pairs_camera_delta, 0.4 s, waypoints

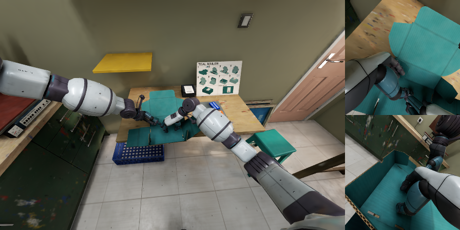R -9 103 818, -3 62 79, -99 9 -10, 45, tips 21 26 153, 30 89 154, 6 92 154. L -116 51 816, 77 48 42, 47 2 -88, 45, tips 21 -26 153, 30 -91 155, 6 -91 155. Base. Head -4 47. Camera 1490, 0 -69 -73

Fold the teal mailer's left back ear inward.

R: position x=+0 y=+10 z=+11 rotation rx=-0.4 ry=-1.0 rz=+0.7 grip=+2 thumb thumb_x=+0 thumb_y=-1 thumb_z=+0 index index_x=+0 index_y=+2 index_z=+1 middle middle_x=+0 middle_y=+0 middle_z=+0 | L: position x=-3 y=+1 z=+0 rotation rx=-0.5 ry=+1.0 rz=+0.4 grip=+1 thumb thumb_x=+0 thumb_y=+0 thumb_z=+0 index index_x=+0 index_y=+0 index_z=+0 middle middle_x=+0 middle_y=-2 middle_z=+1 | base forward=+0 left=+0 turn_left=+0.0
